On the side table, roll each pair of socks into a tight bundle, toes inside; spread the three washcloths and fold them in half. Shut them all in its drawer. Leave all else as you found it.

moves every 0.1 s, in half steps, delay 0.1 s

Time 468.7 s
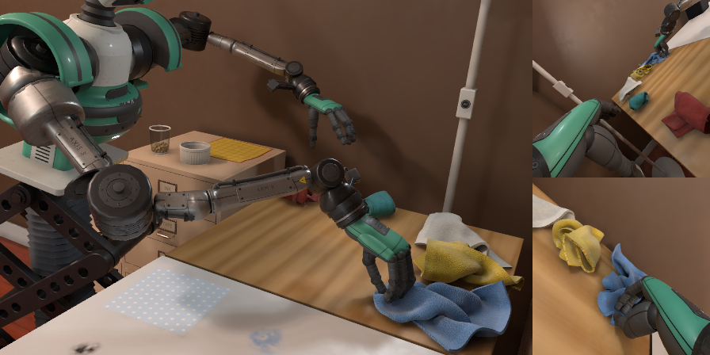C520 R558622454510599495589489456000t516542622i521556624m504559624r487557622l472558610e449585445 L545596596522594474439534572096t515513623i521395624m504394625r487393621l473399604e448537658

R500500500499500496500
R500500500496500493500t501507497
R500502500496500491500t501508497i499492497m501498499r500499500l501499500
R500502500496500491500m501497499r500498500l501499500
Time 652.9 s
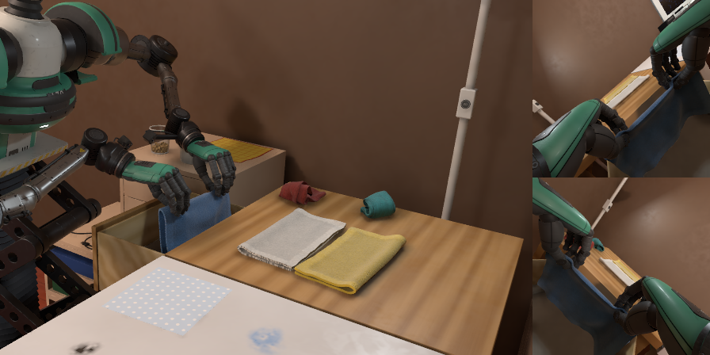C520 R459619523546588492587453484000t516543623i522559625m504557624r488554622l473556609e383600452 L477619557533588466438547563001t516459623i521442626m504443625r488449621l473446609e421557663

R515526492498502498500e502498498 L515526492498500498500
R517532491500504498500e500498498 L519532489497498496500e518520485
R519532491499504496500e498500500 L519532489
R517532491499504496500e496502501 L517530489497498496500l500501500
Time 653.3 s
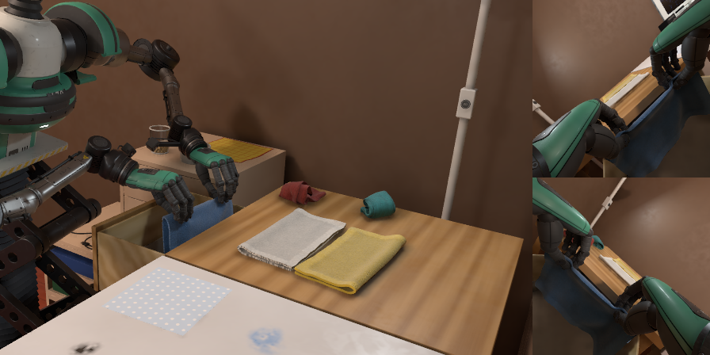C520 R462624522547588490586452483000t516543623i522559625m504557624r488554622l473556609e383600452 L480624555534587466438548562001t516459623i521442626m504443625r488449621l473446609e424560661

R517532489499504496500e498504502 L515532492
R517530489 L517532491498500498500
R517530489499502496500 L517532491498500498500
R513528492500502498500 L513528492500498498500
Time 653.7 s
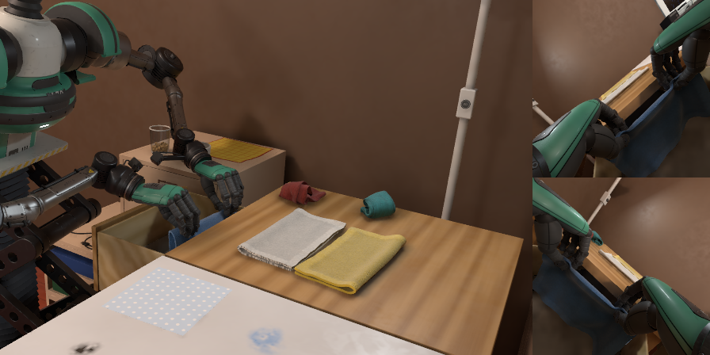C520 R465631520549586489584450481000t516543623i522559625m504557624r488554622l473556609e383600453 L484631553536586464438550561001t516459623i521442626m504443625r488449621l473447609e427566657

R508526497500502500500 L507526495
R506524497500502502500 L506522497500498500500
R504524497500502502500 L506524497500498502500
R504524497 L505524495502498502500
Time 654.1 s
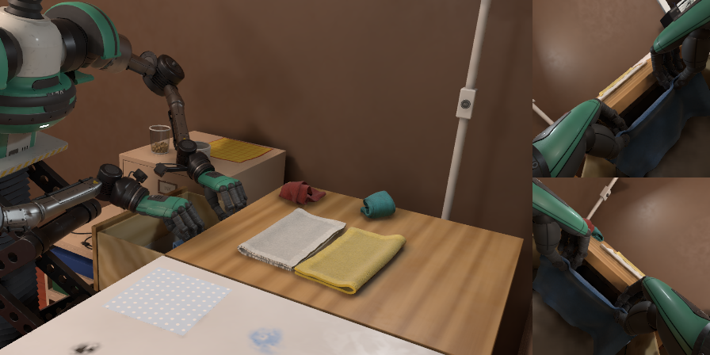C520 R468637518549586488584449480000t516543623i522559625m504558624r488554622l473556609e382601454 L486637552537586465438551560001t516459623i521442626m504443625r488449621l473447609e428570655

R504524497500502502500 L504524497
R496518503503500506500 L494518503505500503500
R487514508504498512500 L485514508507502509500
R483512511502496514500e504496497 L483510511510502511500
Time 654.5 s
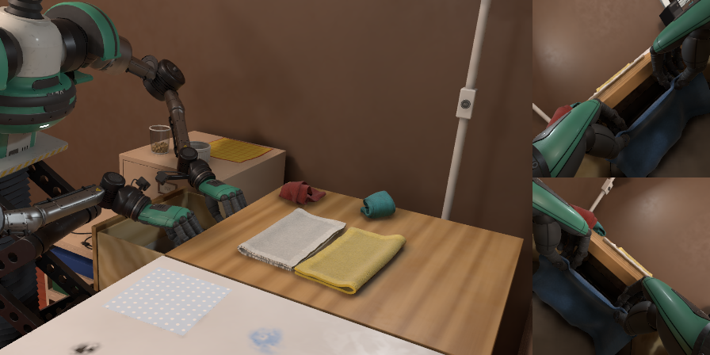C520 R468642518546588489585452479000t516543623i522559625m504558624r488554622l473556609e381602455 L486642552535588467436548561001t516459623i521442626m504443625r488449621l473447609e429572653

R483512511502496514500 L483512511510504511500
R483512509502498514500 L481512511510504511500
R483510509504498514500 L483512511509504509500
R489504506503498508500 L491506505507502505500
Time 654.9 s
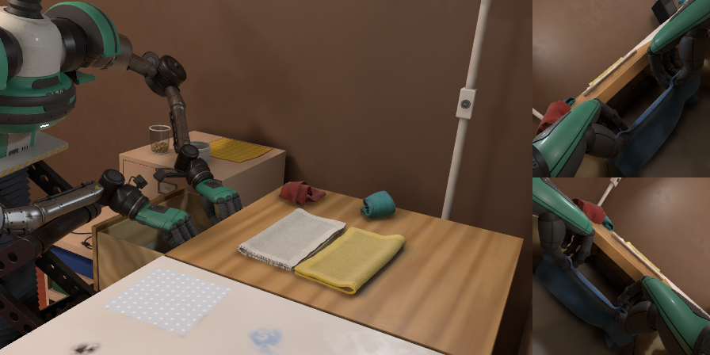C520 R464645520538592491590461480000t516543623i522559625m504557624r488554622l473556609e382602455 L482645554527592472435539565001t516459623i521442625m504443625r488449621l473447609e429569653

R496502503
hold
hold
hold
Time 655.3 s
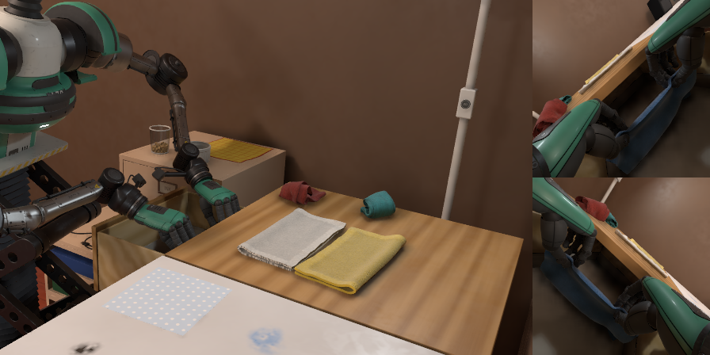C520 R463646521535593493591464480000t516543623i522559625m504557624r488554622l473556609e382602455 L481646555525593474434536566001t516459623i521443625m504444625r488449621l473447609e430568653

hold
R494500503501498504500 L494500503503500504500
R489500506501496508500 L489500506507502505500
R487500506501496510500 L487498508507502507500
R487500506502498512500 L487500508507502507500
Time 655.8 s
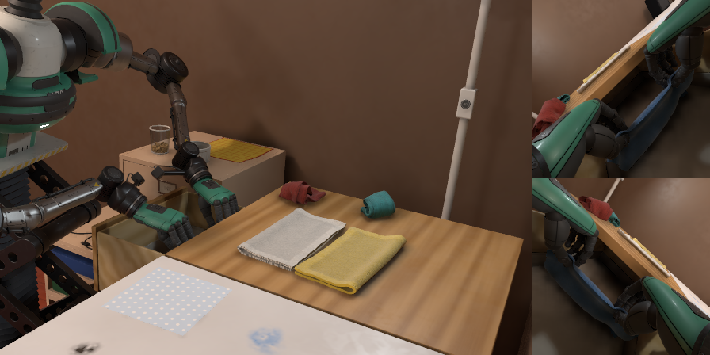C520 R461646522531595494593469482000t516543623i522559625m504557624r488554622l473556609e381602455 L479646556522595478434531568001t516459623i521443625m504444625r488449621l473447609e431567654

R487498506502498512500 L487500506509502507500
R487500508501496510500 L487500506509502507500
R487500506501496510500 L487500508507504509500
R489500506501496510500 L487500508507504507500
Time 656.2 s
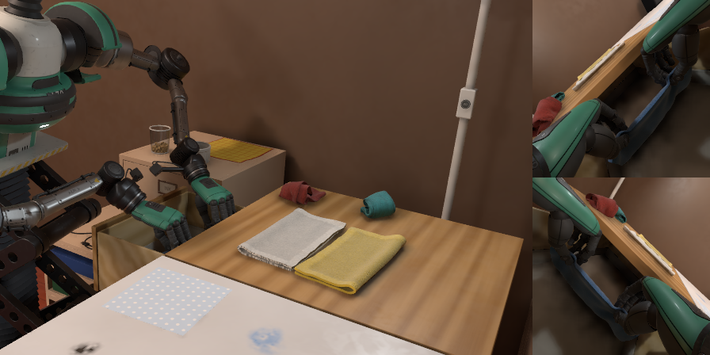C520 R458646524523597496596476484000t516543623i522559625m504557624r488554622l473556609e382602455 L476646557516597483434523571001t516459623i521443625m504444625r488449621l473447609e432564654

R492498503501498506500
L498498500502500502500
hold
R500500500
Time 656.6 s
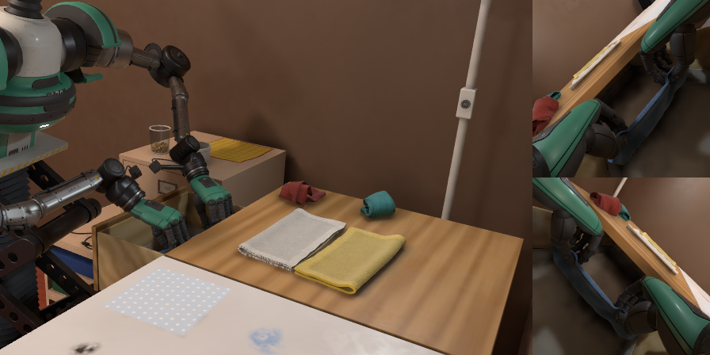C520 R457646524521598497597479484000t516543623i522559625m504557624r488554622l473556609e382602455 L475646558514598485434521572001t516459623i521443625m504444625r488449621l473447609e432563654

hold
hold
hold
L502498500
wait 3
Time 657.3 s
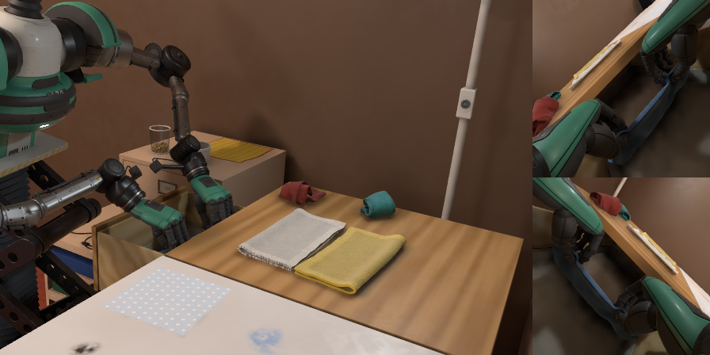C520 R457646524521598497597479484000t516543623i522559625m504557624r488554622l473556609e382602455 L475646558514598485434521572001t516459623i521443625m504444625r488449621l473447609e432563654

R492508503501500506500 L493508505505500503500
R487518508501498510500 L485518508507502507500
R483524511502498512500 L483522509509504509500
R483524509502498514500e505502503 L483524509509504509500
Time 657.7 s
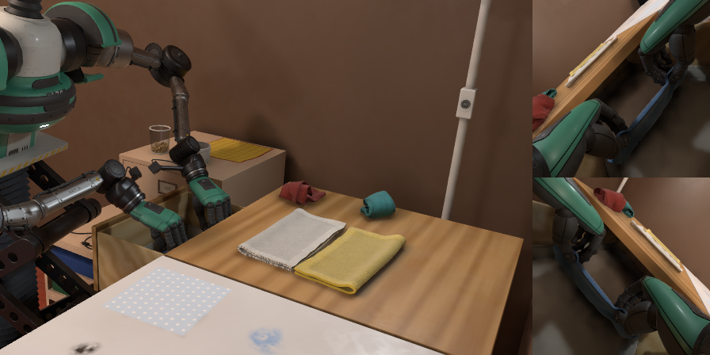C520 R454649526515599498598485485000t516543623i522559625m504557624r488554622l473556609e381603456 L473649559510599489434515574001t516459623i521443625m504444625r488449621l473447609e433563653

R483522509502498514500e507500503 L483522509509504507500
R483520509502498512500 L483522511509502507500
R485518508501500510500 L485518508509502507500
R489518506501500510500 L489516508507502507500
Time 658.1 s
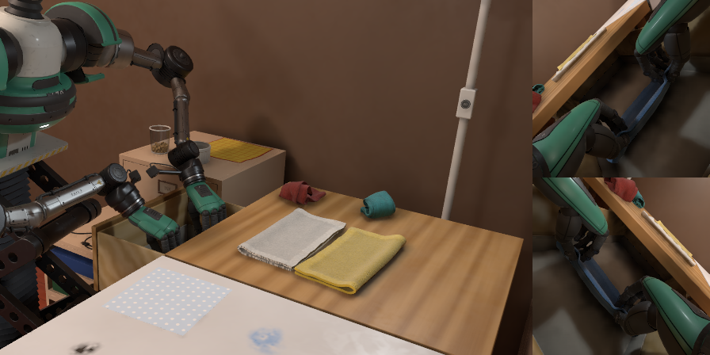C520 R451654528506600499599494486000t516543623i522559625m504557624r488554622l473556609e382603457 L469654561504600495435506576001t516459623i521443625m504444625r488449621l473447609e435563652

R491516505501498508500 L491516505507502505500e511496492
R491516505499498508500 L491516505507500505500
R489516506499498508500 L491514505507500505500
R489514506501498508500 L491514505507502505500
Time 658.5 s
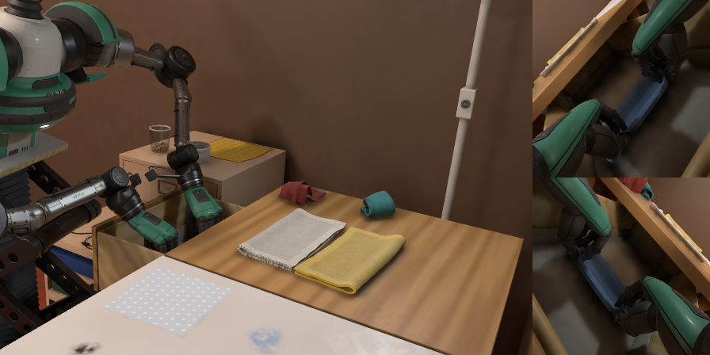C520 R449657529501600500599499487000t516543623i522559625m504557624r488554622l473556609e382604458 L467657562501600499435501576001t517459623i521443625m504444625r488449621l473447609e436563651

R490514503501500508500 L491516505507502505500
R492514503501500508500 L491514505507500505500
R494510503 L494508503505500503500
L498502502
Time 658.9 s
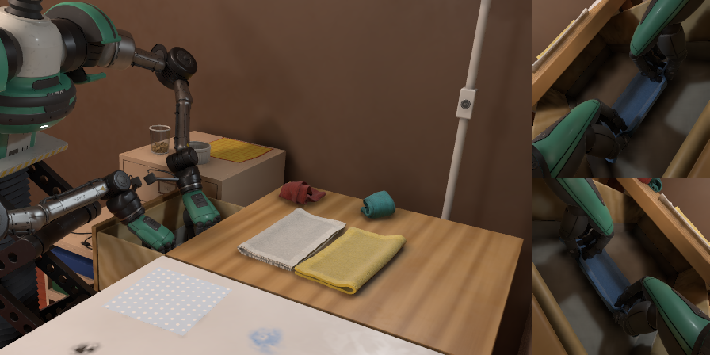C520 R446661530495600501599505487000t516543623i522559625m504557624r488554622l473556609e382604459 L465661563497600504436495577001t517459623i521443625m504444625r488449621l473447609e438563649

hold
hold
R498498500501500504500t501513494i499491497m500497499 L498500502502500502500t501484494i499512496r500499500l499499500
R496498501501498506500t500512495 L496500503503502504500t500493497i500506498m500501499r500496500l499496501
R496500501501498506500t500507497i499493498m500498500r500501500l500501500 L496500503505502503500t499502500i500500499m500498500r500493500l499493501
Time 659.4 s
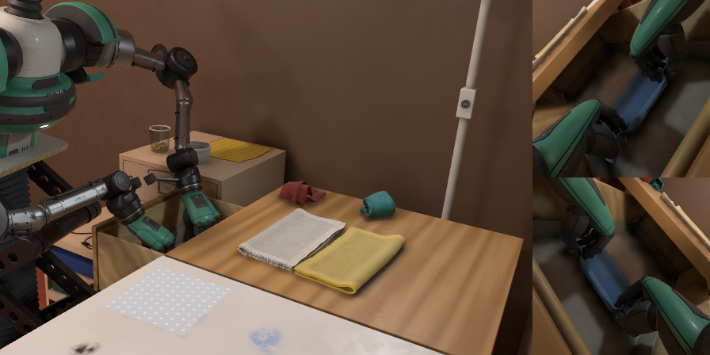C520 R446661531493600501599507488000t516543623i522559625m504557624r488554622l473556609e382604459 L465661564496600505436493577001t516460623i521443626m504444625r488449621l473447609e438563649

R496500501499498506500t499498500i499498500m500502501r500505500l500505500 L496500503505502503500t498506501i500498500m500497500r500492500l500493500
R496500503499498506500t499491501i499502500m500504501r500507500l500507500 L496500503505502503500t498509501i500496500m500495500r500493500l500494500
R496498503501498506500t499491501 L496498503505502505500l500495500
R496496503501500506500t499489501i500505500m500505500r500506500l500506500 L496496501505500503500t499506500i500495500m500495500r500495500l500495500
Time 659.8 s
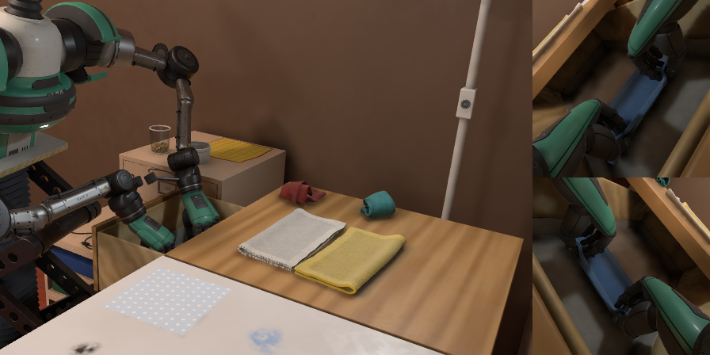C520 R445661531489599501599511489008t515537624i521560625m504560625r488559621l473561609e383604459 L464661564493599508438489578013t515467624i521439625m504440625r488440621l472439609e439562648

R496494503501500506500t500495500i500503500m500502500r500503500l500503500 L496494501505500503500t500502500i500498500m500498500r500497500
R496494503t500495500i500505500m500505500r500505500l500505500 L494494501505500503500t500503500i500496500m500496500r500495500l500495500
R496492503501500504500t500498500i500502500m500503500r500503500l500503500 L496492501505500503500i500498500r500497500
R496492503501500506500t500496500i500505500m500505500r500505500l500505500 L496492501t500504500i500496500m500495500r500496500l500495500
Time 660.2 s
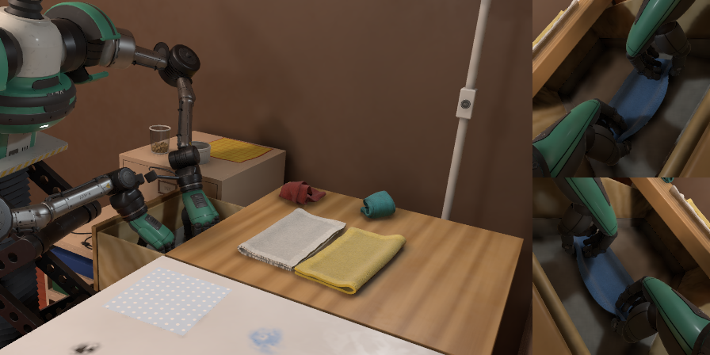C520 R444660531486599502598515489020t515529624i521565625m504564625r488565621l473567609e383604460 L463660565490599512438485577021t515471624i521435625m504435625r488435621l472433609e440561647

R498494502i500503500 L496494503502500502500r500497500
R498496500500500502500 L498496502502500502500
hold
hold
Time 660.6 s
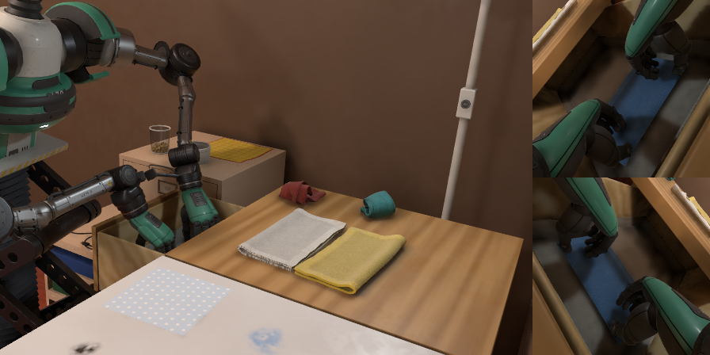C520 R444659532483599502598517489027t515526624i521568625m504568625r488569622l473571609e384604460 L462659565489599513438483577028t515474624i521432625m504431625r488431621l472429609e440560647

hold
R504482497499500494500 L504482499495500497500
R507462493498500488500e504490485 L510462497491500493500
R509454491498500486500 L512454496489500492500
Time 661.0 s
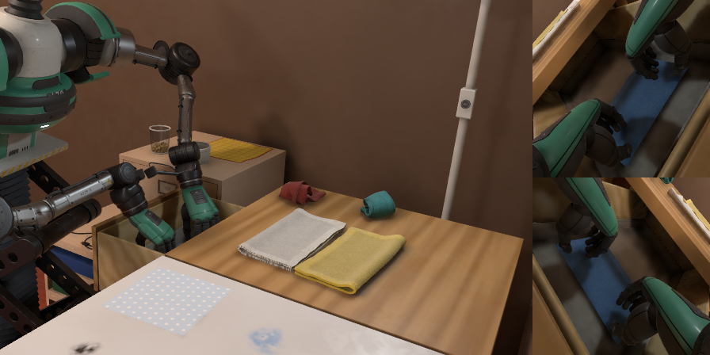C520 R445655531487599501599513489027t515526624i521568625m504568625r488569622l473571609e384603458 L463655565492599510438487577028t515474624i521432625m504431625r488431621l472429609e439559650

R509454491498500486500 L512454496488500490500
R514444488499502482500 L517444493486498488500
R518432485499502478500 L523432489484498486500
R520428485496502476500e510486484 L522428487482498485500e477478524
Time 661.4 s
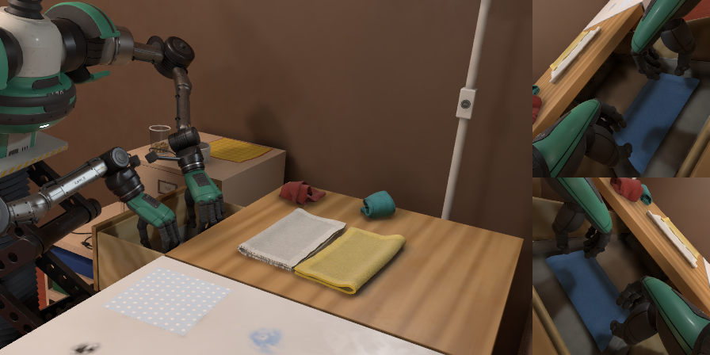C520 R448643528501600500599499488027t515526624i521568625m504568625r488569622l473571609e384601455 L467643563500600500437500577028t515474624i521432625m504431625r488431621l472429609e434555655

R522428485496504476500e512484486 L524426486480496485500
R524428484496504476500e510486486 L524428486480496485500
R522432487496502476500e508488489 L522432487482498487500
R513458490498502484500 L513458492489498492500
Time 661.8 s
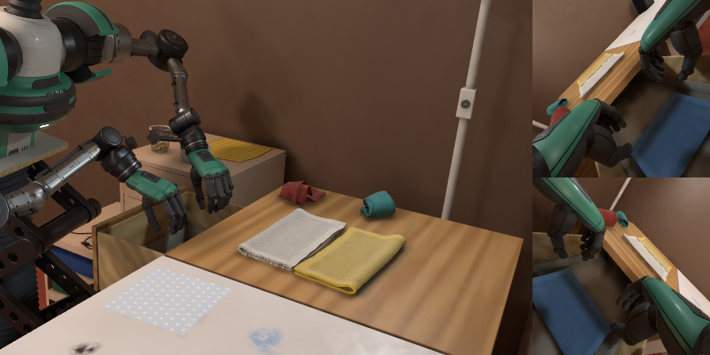C520 R454627525518598497597481487027t515526624i521568625m504568625r488569622l473571609e386598452 L473627559512598486436518575028t515474624i521432625m504431625r488431621l472429609e429551659

R503484495
R500498500
hold
hold
hold
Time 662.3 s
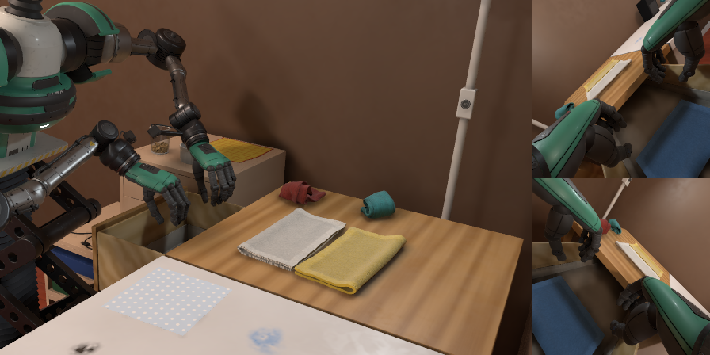C520 R454625525521598497597479486027t515526624i521568625m504568625r488569622l473571609e386598452 L473626559513598484436521574028t515474624i521432625m504431625r488431621l472429609e428551660

hold
L498500500
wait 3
R518478487499502492500 L519476489495498495500
R539456476498502486500 L539454476488496490500
R548446471497502482500 L548446471486496488500
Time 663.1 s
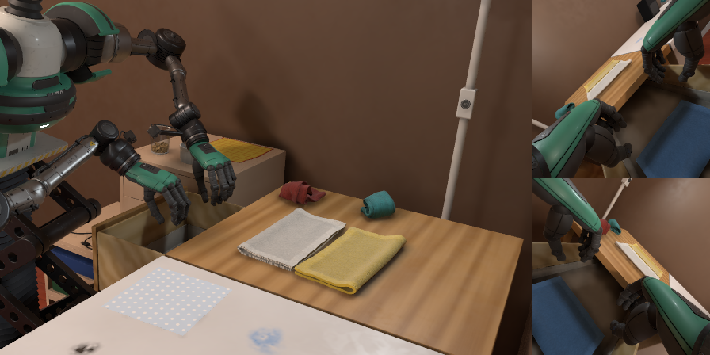C520 R457622523524597496596475485027t515526624i521568625m504568625r488569622l473571609e387597451 L476622557516597482436524573028t515474624i521432625m504431625r488431621l472429609e429551659

R548446471497504482500 L548448471486496486500
R548446471497504480500e516478485 L548446473486496486500
R548450471497502482500e516476483 L548450471486496488500
R559468465498502486500e512478484 L559468463491496491500
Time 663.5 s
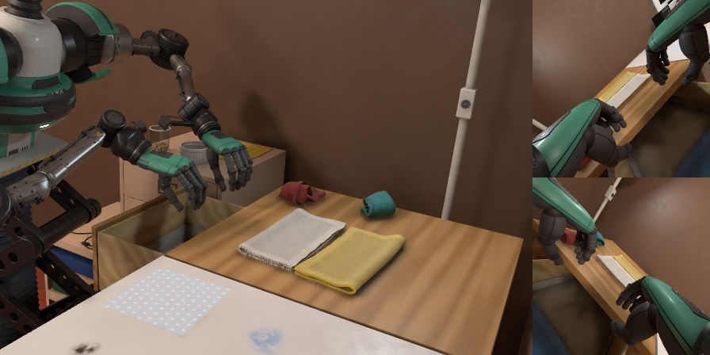C520 R466612517535593494592464484027t515526624i521568625m504568625r488569622l473571609e390594449 L485612552525593474437536568028t515474624i521432625m504431625r488431621l472429609e431551658

R571488461499502490500 L570488455493498493500
R577498460499500492500 L575496450495498495500
R577500460499500492500 L575500450495498495500e549510446
R575498460499500492500 L575498450495498493500e546510443
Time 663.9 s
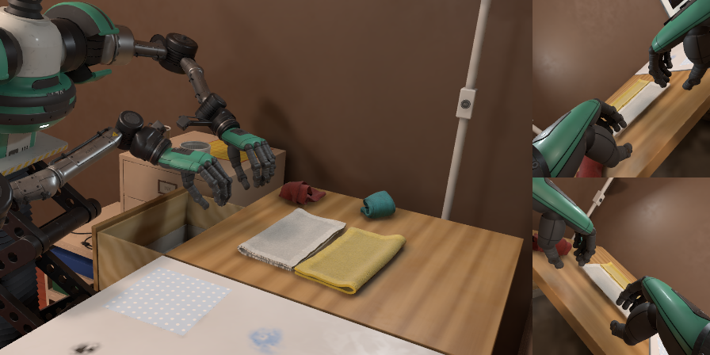C520 R483608508543590492588456484027t515526624i521568625m504568625r488569622l473571609e393589446 L502608541530590469437544565028t515474624i521432625m504431625r488431621l472429609e443553646

R575498460499500492500 L575498450495498493500
R577498460499500492500 L574498451495500495500
R573500463499500492500e520486501 L572500453495500495500
R556508469 L557508465
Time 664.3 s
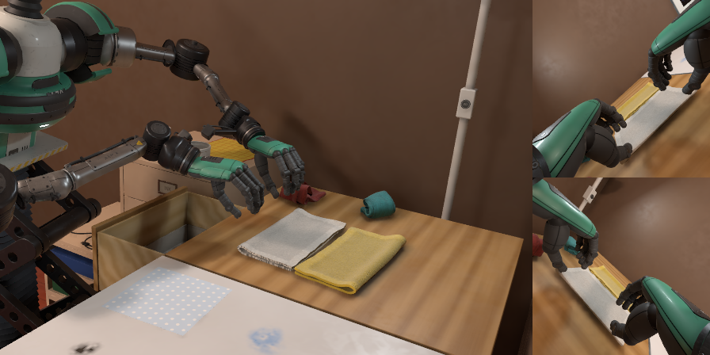C520 R498607500547588491586452484027t515526624i521568625m504568625r488569622l473571609e395587446 L516607531533588466439548563028t515474624i521432625m504431625r488431621l472429609e450555637

R537516478 L539518476
R528520484 L528520482
R528520486 L526520484
R530520485 L530520483
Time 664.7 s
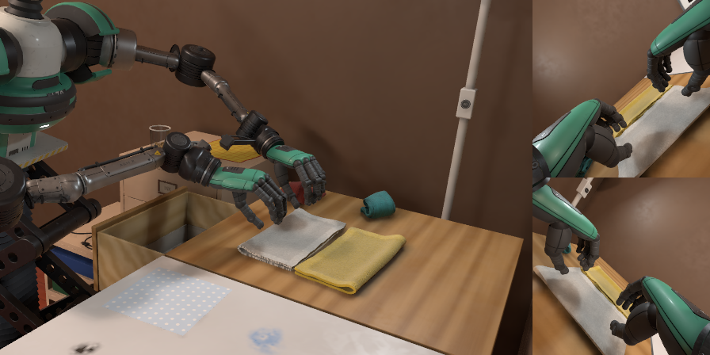C520 R509611494549587491585450484027t515526624i521568625m504568625r488569622l473571609e399586448 L527611525535587465439550562028t515474624i521432625m504431625r488431621l472429609e454558626

R528518484 L528518484
R517510489 L517512489
R504502497
hold
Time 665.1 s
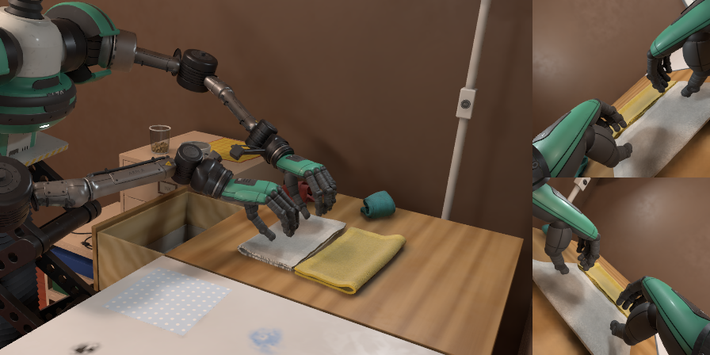C520 R513614492549587491585450484027t515526624i521568625m504568625r488569622l473571609e400586449 L532614522535587465439550562028t515474624i521432625m504431625r488431621l472429609e456560621

hold
R500506500 L500504500
R500512500 L500510500
R498514500 L500512500
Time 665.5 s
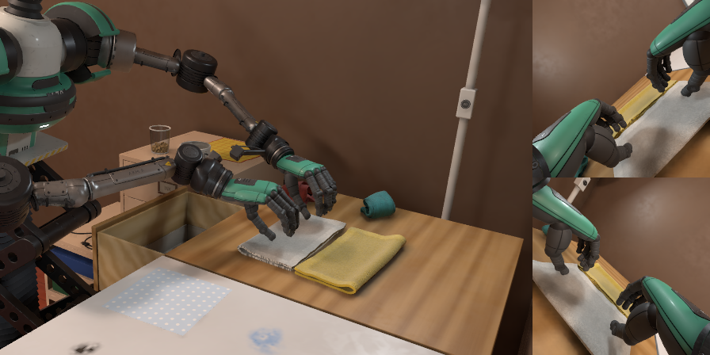C520 R513614492549587491585450484027t515526624i521568625m504568625r488569622l473571609e400586449 L532614522535587465439550562028t515474624i521432625m504431625r488431621l472429609e456560621

R498514500 L500510500
R500514500 L498512500
R500512500 L498512500
R500508500 L500508500
